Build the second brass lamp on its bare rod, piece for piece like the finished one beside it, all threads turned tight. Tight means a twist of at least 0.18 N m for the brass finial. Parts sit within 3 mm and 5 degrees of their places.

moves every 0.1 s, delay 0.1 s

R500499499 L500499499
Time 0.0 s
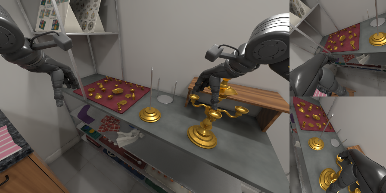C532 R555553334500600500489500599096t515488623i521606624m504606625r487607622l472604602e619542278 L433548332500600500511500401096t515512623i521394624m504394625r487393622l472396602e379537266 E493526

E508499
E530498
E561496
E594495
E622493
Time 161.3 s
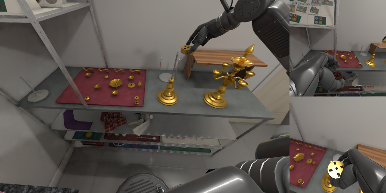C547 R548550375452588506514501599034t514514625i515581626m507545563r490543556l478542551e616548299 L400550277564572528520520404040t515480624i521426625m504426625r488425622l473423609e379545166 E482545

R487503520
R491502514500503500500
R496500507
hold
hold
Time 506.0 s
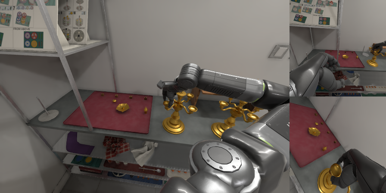C534 R531589366504600502472499596025t515518624i515573625m506544567r490542559l478541553e607546306 L398556280565571525516520403040t515480624i521426625m504426625r488425622l473423609e376564176 E453533

hold
hold
hold
Rt500503500i500497500
Rt500499500i500499500
Ri500501500
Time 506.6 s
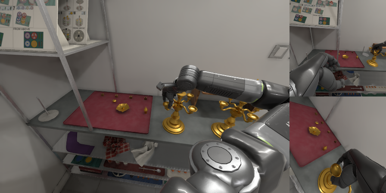C534 R531590366504600502472499596026t515518625i514573626m506544567r490542559l478541553e607546306 L398556280565571525516520403040t515480624i521426625m504426625r488425622l473423609e376564176 E453533

Rt500498500i500502500
Rt500498500i500503500
Rt500497500i500503500
Rt500497500i500505500m500500503r500500502l500500502
Rm500500505l501498503
Rm500500505l501498503
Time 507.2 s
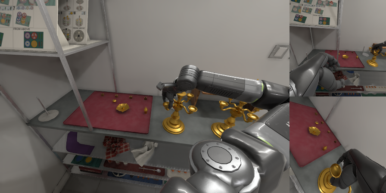C534 R531589366504600502472499596032t515514625i514578626m506544568r490542560l478540554e607546306 L398556280565571525516520403040t515480624i521426625m504426625r488425622l473423609e376564176 E453533

Rm500500504r500500502l501499503
Rl500500502
Rm500500502r500500502l500500502
Rr500500502l500500502
Rr500500502
hold
R500496500r500499501
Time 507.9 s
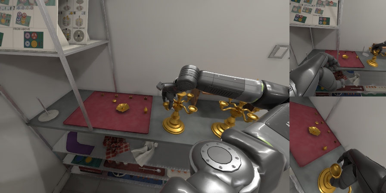C534 R531589366504600502472499596034t515513625i514580626m506544574r490542564l479539559e607546306 L398556280565571525516520403040t515480624i521426625m504426625r488425622l473423609e376564176 E453533

R500490500
R498483499r500499501
R496477498500500501500
R490478497500502502500r500499501
R480485495499505504500
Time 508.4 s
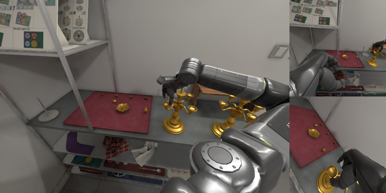C534 R529581365502600502473499596034t515513625i514580626m506544574r490540566l479539559e606546308 L398556280565571525516520403040t515480624i521426625m504426625r488425622l473423609e376564176 E453533

R470492492498507505500
R463496490498508506500
R466498491498508506500
R474499494498506505500
R486499496499503503500
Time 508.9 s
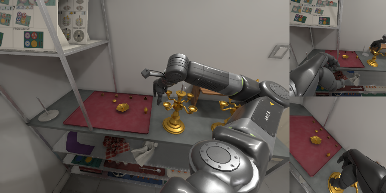C534 R514579361492600499486500599034t515513625i514580626m506544574r490540566l479539559e596551323 L398556280565571525516519403040t515480624i521426625m504426625r488425622l473423609e377564176 E453533

R495499498
R499499498
R500499499500500500500
hold
Re499505502
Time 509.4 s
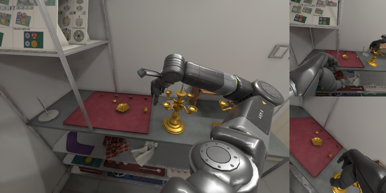C534 R512579361491600499487500599034t515513625i514580626m506544574r490540566l479539559e595552325 L398556280565571525516520403040t515480624i521426625m504426625r488425622l473423609e376564176 E453533

hold
Re498506503
hold
Re498507503
hold
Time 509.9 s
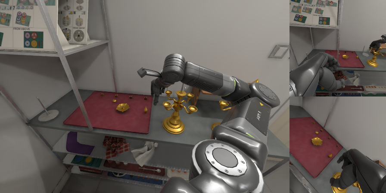C534 R512578361491600499487500599034t515513625i514580626m506544574r490540566l479539559e594554326 L398555280565571525516520403040t515480624i521426625m504426625r488425622l473423609e376563176 E453533

Re498507503 Le500501502
hold
Re498505502 Le501500500
hold
hold
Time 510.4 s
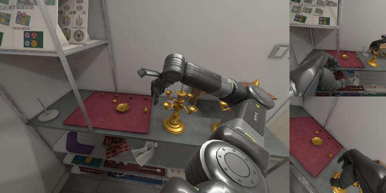C534 R512579361491600499487500599034t515513625i514580626m506544574r490540566l479539559e594558327 L398556280565571525516520403040t515480624i521426625m504426625r488425622l473423609e376564176 E453533

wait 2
Ri500501500
Rt500496501i500506501
Rt500488501i500514501
Rt500480500i501518500
Rt500480498i501518497
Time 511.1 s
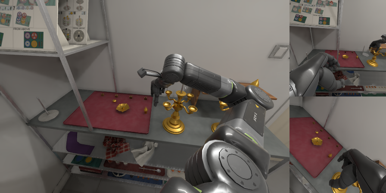C534 R512579361491600499487500599053t515501626i514594627m506544574r490540566l479539559e594558327 L398556280565571525516520403040t515480624i521426625m504426625r488425622l473423609e376564176 E453533

Ri501512497
Rt500494498i500506498
hold
hold
R499499500t500502501i500498501
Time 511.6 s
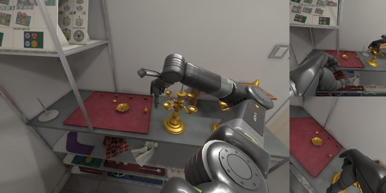C534 R512579361491600499487500599071t515488623i515605624m506544574r490540566l479539559e594558327 L398556280565571525516520403040t515480624i521426625m504426625r488425622l473423609e376564176 E453533

R495500504500502500500t500511502i500488502
R489500510500504501500t501515501i500483498
R480500519500507501500t501513499
R473500527501510501500t500509494i500490490
R467501533501512502500t500510488i501489485
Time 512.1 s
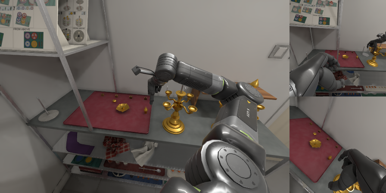C534 R505579368490599500497500600045t515505623i515586621m506544574r490540566l479539559e585556334 L398556280565571525516520403040t515480624i521426625m504426625r488425622l473423609e376564176 E453533

R464502537501514502500t500511484i501489487e459491527 Le500500499
R463501537501514502500t501510488i501490493
R463499537502514502500t501511493i500498498
R463501537502514502500t501505498i501496500
R464500537502514503500t500504499
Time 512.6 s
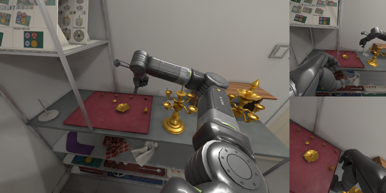C534 R486580389487599504522499598022t517521607i516573608m506544574r490540566l479539559e562552347 L398556280565571525516519403040t515480624i521426625m504426625r488425622l473423609e377564176 E453533

R463500537502514503500i500497500e451494512
R463500537502514503500t500502500e448494510
R464500537502514502500t500499500i500497499e446495506
R465503536502514502500t500501500i500500499e444497503
R468510532502515503500e446500499
